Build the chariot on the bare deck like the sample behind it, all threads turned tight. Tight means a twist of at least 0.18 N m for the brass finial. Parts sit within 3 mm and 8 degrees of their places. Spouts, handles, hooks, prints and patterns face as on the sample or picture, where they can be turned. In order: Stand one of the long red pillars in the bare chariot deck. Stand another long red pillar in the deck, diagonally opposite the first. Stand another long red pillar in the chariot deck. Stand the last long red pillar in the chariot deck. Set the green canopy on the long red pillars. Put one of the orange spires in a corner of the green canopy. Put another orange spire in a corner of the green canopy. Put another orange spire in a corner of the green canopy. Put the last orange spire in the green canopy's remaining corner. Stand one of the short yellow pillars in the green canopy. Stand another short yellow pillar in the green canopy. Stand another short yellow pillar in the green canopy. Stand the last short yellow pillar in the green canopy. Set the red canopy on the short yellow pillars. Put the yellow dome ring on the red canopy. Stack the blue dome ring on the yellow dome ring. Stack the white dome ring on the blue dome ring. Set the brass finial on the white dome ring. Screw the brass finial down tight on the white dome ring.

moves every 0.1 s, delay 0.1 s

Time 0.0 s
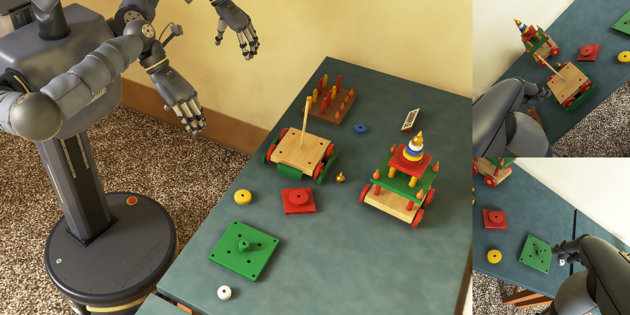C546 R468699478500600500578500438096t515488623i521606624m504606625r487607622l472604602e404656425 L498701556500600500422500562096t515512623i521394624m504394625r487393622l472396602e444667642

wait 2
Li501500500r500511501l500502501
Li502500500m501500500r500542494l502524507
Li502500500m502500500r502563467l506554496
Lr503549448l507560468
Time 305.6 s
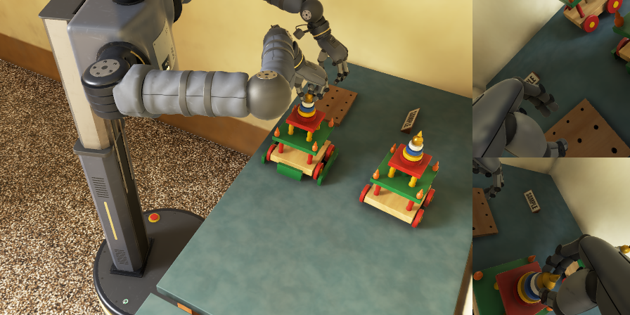C546 R552715516500600500599500517017t514532623i524564625m506563624r490540562l479540555e516649433 L578740575500600500421500561039t515481624i524426625m507426625r490460566l478461559e493678632

Rt505534484i498481493m499485493l500500498
R501500500500508500500t504528489i498485495m499488495r500501497l500501498e501497507
R501500500500521500500t505531486i497484494m499487494l500501498
R501500500500530500500t506534484i496483494m499485493
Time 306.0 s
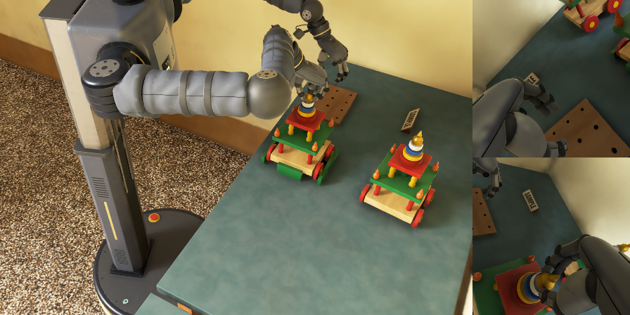C546 R552715516500600500599500513017t514531624i525563625m507562624r490540558l479540553e516648434 L578740575500600500421500561039t515481624i524426625m507426625r490460566l478461559e493678632

R501500500500532500500t508536483i497483493m499484492r499501499l500501499e504501529
R501500500500532500500t509535484i497484494e504508529
R501500499500530500500t512534484i497485494r500501499e503521524 Le498503500
R501500499500523500500e502522517
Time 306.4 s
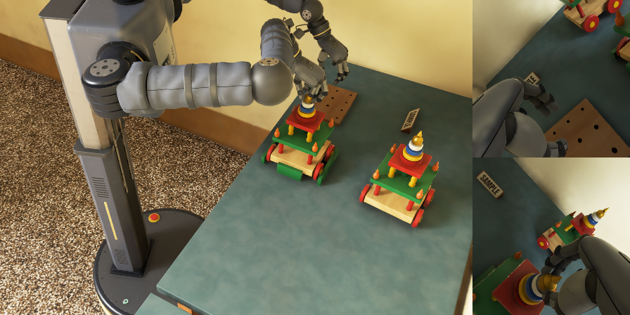C546 R552715517501600500595499468015t509532623i525561624m507564625r490541557l478541551e518650446 L578740575500600500421500561039t515481624i524426625m507426625r490460566l478461559e493677632

Rt515532485i497487495r500502499
hold
R500499498500501500500t516532486m498484493
hold
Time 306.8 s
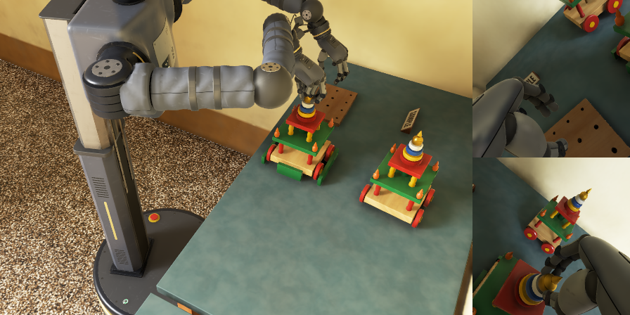C546 R552715517501600500587499450015t509532623i524561624m507563624r490543556l478542551e518656450 L578740575500600500421500561039t515481624i524426625m507426625r490460566l478461559e493679632

hold
Rt513526490i497489496m500489495
R501500499t505510497i499496498m501496498
Rt500499500i500501500m501501500
Rt500498500i500502500m500502500
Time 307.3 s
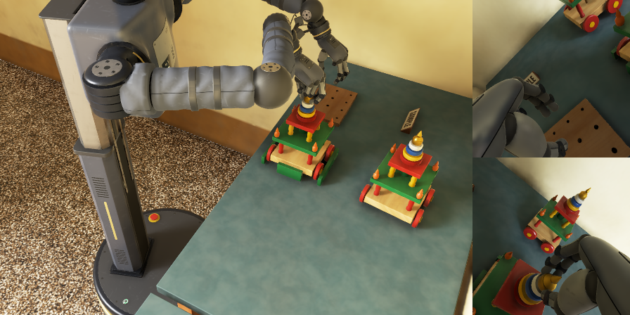C546 R552715517501600500586499450016t510531623i525562624m505563624r490543556l478542551e518656450 L578740575500600500421500561039t515481624i524426625m507426625r490460566l478461559e493679632

Rt500498500i500503500m500503500
Rt501498499i500504500m500505500
Rt503495500i500505500r500499502l500499501
Rt505496501i499503501m501503501r500498506l500498505
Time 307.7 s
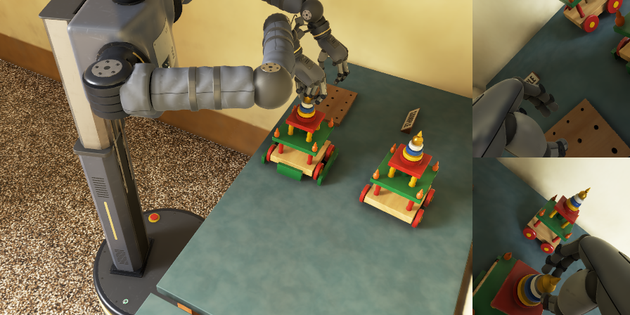C546 R552715516501600500586499449024t509527623i525565624m505566624r490543556l478542551e518656450 L578740575500600500421500561039t515481624i524426625m507426625r490460566l478461559e493679632

Rt504498501i499502501r500498504l500499504
Rr500497504l500499502
Rt501501500i500501500r500498504l501498503
Rl501499503
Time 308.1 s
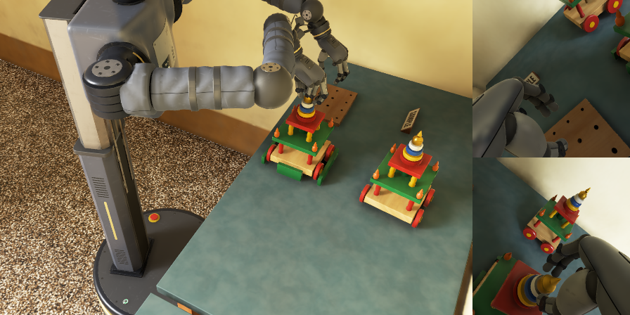C546 R552715516501600500586499449031t514523624i524569625m506569625r490541560l478540555e518656450 L578740575500600500421500561039t515481624i524426625m507426625r490460566l478461559e493679632

Rl501499502
R499500500500498500500r500501501l500500502
R500500500500483501500r500501501e500506485
R500500500500465501500r500501501e498509467
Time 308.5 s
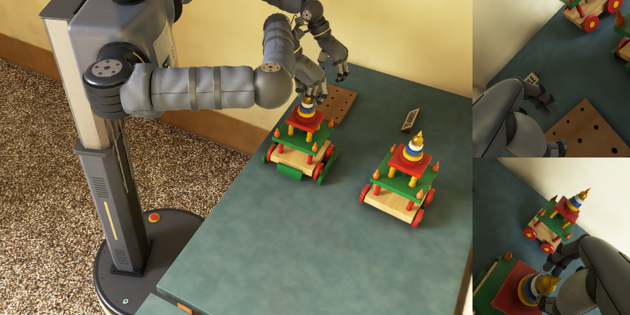C546 R552715516501600500587499450030t514524624i524569625m506569625r490539564l479538558e518656450 L578740575500600500421500561039t515481624i524426625m507426625r490460566l478461559e493679632

R500500499500456500500r500500501l500501501
R500499498500454500500
R500498499501455500500e492499461
R499500500501456500500
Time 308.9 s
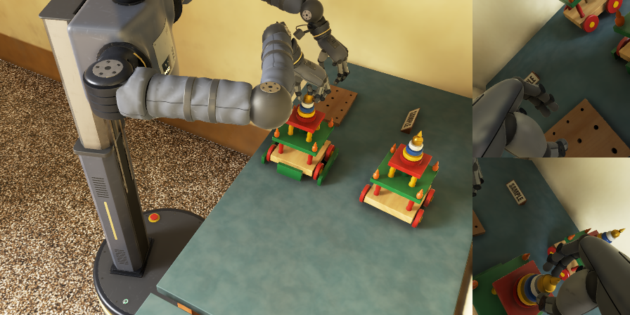C546 R552715516500600499600500508030t514524624i524569625m506569625r490540566l478539560e516658435 L578740575500600500421500561039t515481624i524426625m507426625r490460566l478461559e493679632

R499500500501459500500
R500500500501462500500e493499480 Le500500501
R501500500501464500500
R501499500501467500500
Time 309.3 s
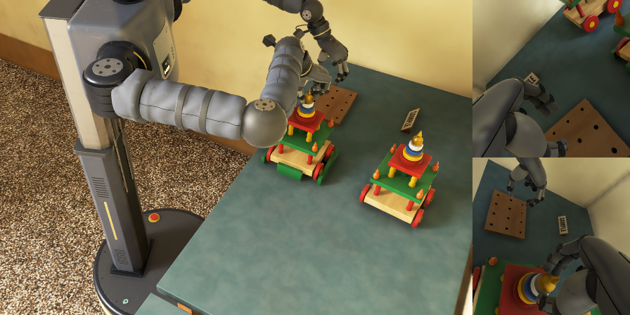C546 R552715516500600499581500559030t514524624i524569625m506569625r490540566l478539560e513658423 L578740575500600500421500561039t515481624i524426625m507426625r490460566l478461559e493678632

R500498500501479500500
hold
hold
R500500500500500500500
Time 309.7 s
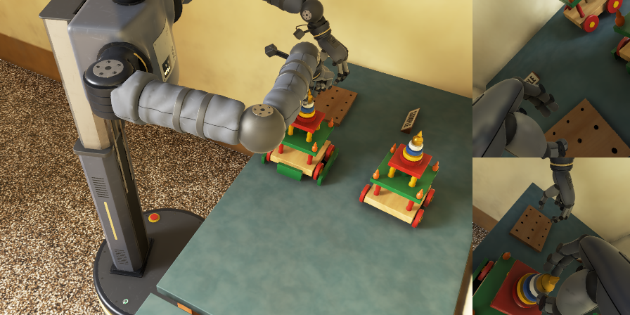C546 R552715516500600500553500585030t514524624i524569625m506569625r490540566l478539560e512659420 L578740575500600500421500561039t515481624i524426625m507426625r490460566l478461559e493678632

hold
hold
Rt501503500i500497500m500497500
Rt501510500i500490500m500495500
Ri500495500m500495500
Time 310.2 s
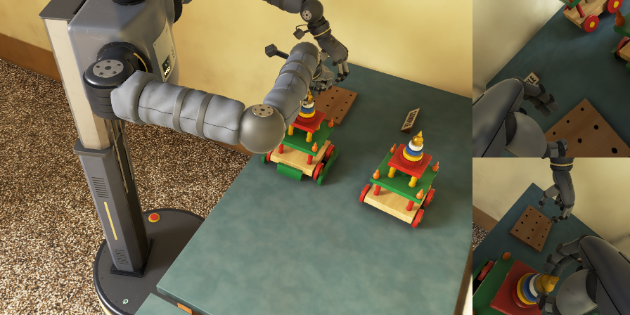C546 R552715516500600500552500585027t515526624i524568625m506567625r490540566l478539560e512659420 L578740575500600500421500561039t515481624i524426625m507426625r490460566l478461559e493678632

Rt500499500i500495500m500495500
Rt500501500i499499500m500498500
R500501500499502500500t501517495i498491497m500494497r500501499l501500499
R500501500499514500500t503532488i497485494m499488494r500500497l501500497
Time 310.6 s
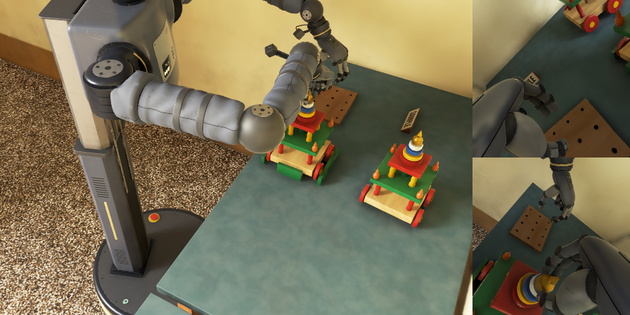C546 R552715516500600500552500585021t515527625i524563626m506563626r490540566l478539560e512659420 L578740575500600500421500561039t515481624i524426625m507426625r490460566l478461559e493678632

R500500500500526500500i498485495
R500500500500531500500t505531487i498484495m499488495r500500497l501500497
R501500500500532500500t507529488i498485495r500500497
R502500499500531500500t510531487i497485494m500487494r500500497l500500498e505494515
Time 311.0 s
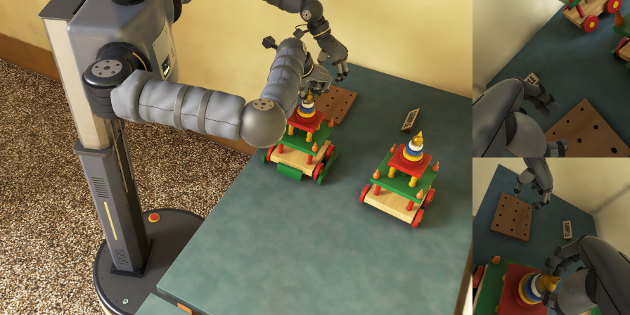C546 R551715517500600500580500560015t509531624i525561625m505563625r490540562l479539556e513657423 L578740575500600500421500561039t515481624i524426625m507426625r490460566l478461559e493678632

R502500499500527499500t512532486i496485494m500486493r500500497l500500498
R501500499500517499500t514533486m500485493r500500497l500500498
R500500499500507500500t515530488i496487495m499486494l500501498
Rt515528489i497488495m499487494r499501498l500501498
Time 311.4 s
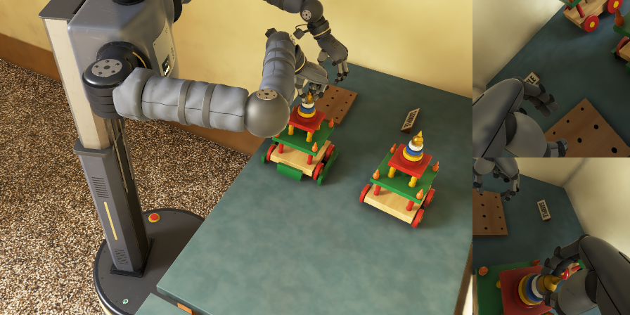C546 R552715517501600500595499532015t508532623i525560625m506563625r491540559l479539554e515656428 L578740575500600500421500561039t515481624i524426625m507426625r490460566l478461559e493678632

Rt515526490i497489496m499488495
Rt512519494i498492497m500491496r500501499
R501500499t504507499i499497499m500497499r501500500
Rt499499500i500501500m500501500r501499501l500500501
Rt500498500i500502500m500502500r500499501
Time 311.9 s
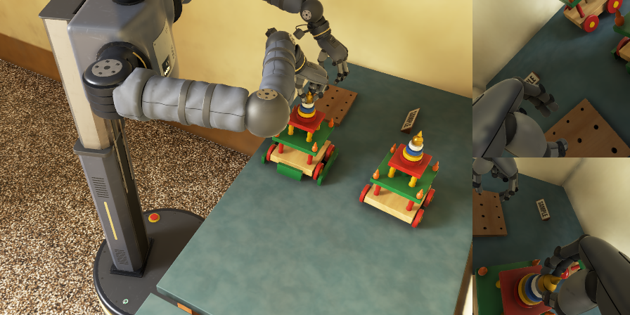C546 R552715517501600500595499532016t508531624i525561625m506563625r491541557l479540552e515656429 L578740575500600500421500561039t515481624i524426625m507426625r490460566l478461559e493678632

Rt500498500i500503500m500503500
Rt500497499i500503500m500505500
Rt503495500i499506500m500504500r500500502l501499502
Rt505496500r499501505l501498503
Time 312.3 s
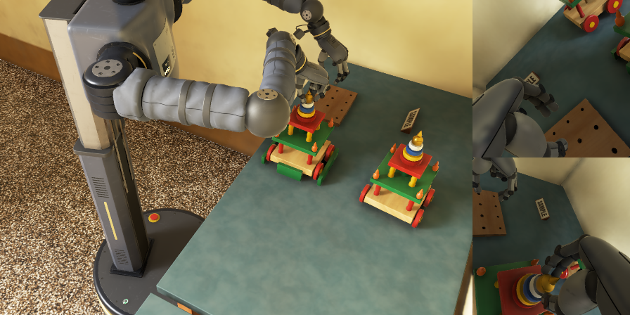C546 R552715516501600500595499531022t508528624i525563625m506566625r491540558l478540553e515656429 L578740575500600500421500561039t515481624i524426625m507426625r490460566l478461559e493678632

Rt505498501l501498503
Rt504500500r500500502l500500502
Rt502501500r500500502l500500502
Rr500500502
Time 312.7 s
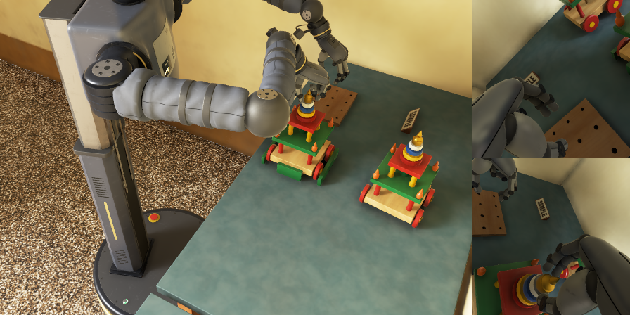C546 R552715516501600500595499531030t514524624i524569625m506569625r490540563l479539557e515656429 L578740575500600500421500561039t515481624i524426625m507426625r490460566l478461559e493678632

Rr500500502l500500502
Rr500500502
hold
Rt501503500i500496500m500497500l500500501
Rt501507500i500493500m500493500
Rt501509498i499496499m500496499r500500499l501501500
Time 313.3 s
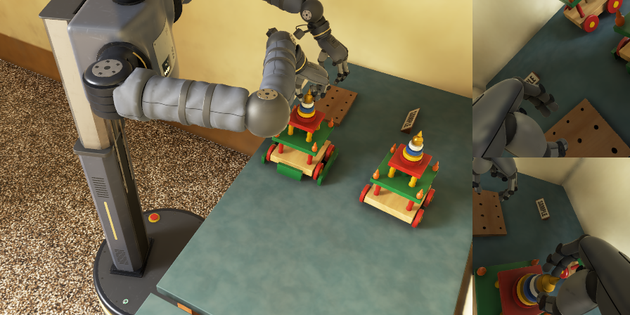C546 R552715516501600500595499531026t515526624i524567625m506567625r490540566l478539559e515656429 L578740575500600500421500561039t515481624i524426625m507426625r490460566l478461559e493678632

Rt502522493i498491497m500492496r500500497l501501498
Rt504534485i497486494m500487493
Rt505535484i498483494m499485493r500500497l501500497
Rt505535484i498481493m499484493r500500497
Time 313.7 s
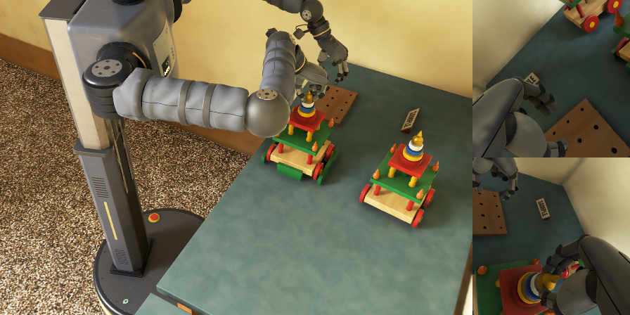C546 R552715516501600500595499531017t514531623i523564624m506563623r490540563l479540557e515656429 L578740575500600500421500561039t515481624i524426625m507426625r490460566l478461559e493678632

Rt505535483i497480492r500500497l500500498
Ri496480493r500500497l500500498
Rt506536483l500500498
R500500500500502501500r500501497l500501498
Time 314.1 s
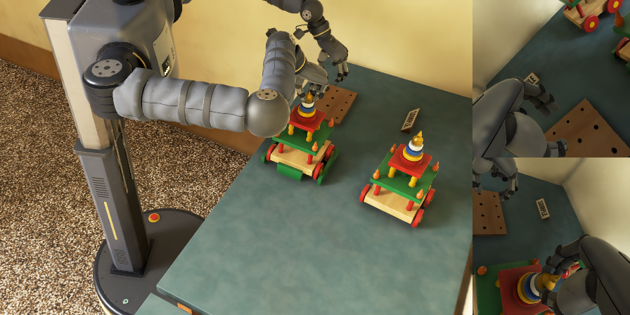C546 R552715516501600500595499531016t514532623i524564625m505562623r490540560l479540554e515656429 L578740575500600500421500561039t515481624i524426625m507426625r490460566l478461559e493678632

R500500500500514501500
R501500500499527500500i497480492l500501498
R501500500499532500500
R501500500500532500500t510536483m500484493r499501499e505500529
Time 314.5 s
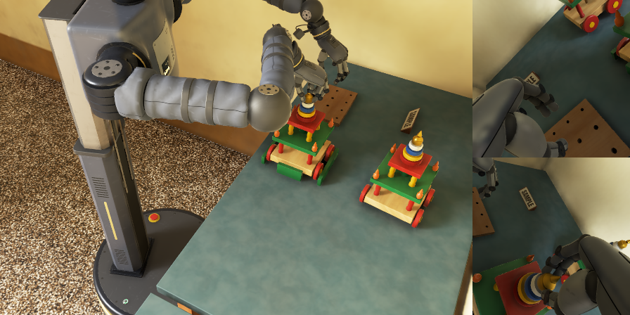C546 R552715516500600500599500512016t511532623i524562625m505562624r490541557l478541552e516657433 L578740575500600500421500561039t515481624i524426625m507426625r490460566l478461559e493678632

R501500499500531500500
R501500498499527500500t515536483i497484493m500483492r500501499l500501499
R500500498499517500500
Rt519535484i497486494m500483492r500502499
